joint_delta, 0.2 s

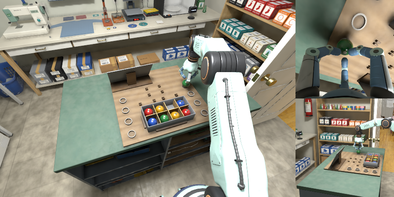R joints 23 56 49 3 69 -114, 611 -258 933, 0 0 -100, -1 100 0, 21, tips 0 -19 133, 16 9 133, -16 9 133. Torso joints 289. Base. Camera 45 187 1536, 62 -19 -76, -30 -95 0

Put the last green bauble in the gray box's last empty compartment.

R498504503500492502489t500506500i496497500m505497500
